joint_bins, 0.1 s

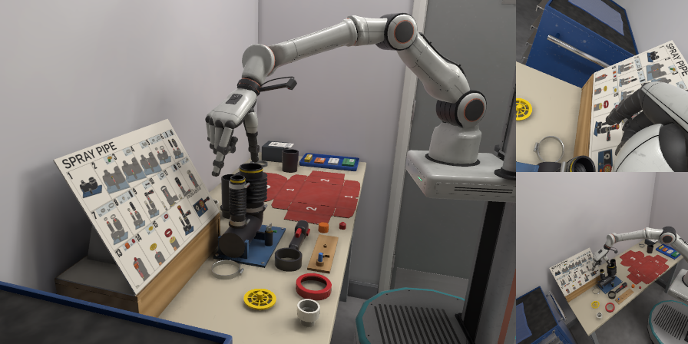R joints -21 44 63 18 56 -71, 740 376 267, -1 2 -100, 49 87 1, 99, tips 21 -15 175, 22 149 176, 9 63 109, -14 57 94, -30 55 85. Torso joints 568. Base. Camera 563 1388 586, 11 -94 -32, -99 -12 1

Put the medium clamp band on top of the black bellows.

128 128 128 128 128 128 187 128 128 128 128 128 128 128 128 128 128 128 128 128 128 128 128 128 128 128
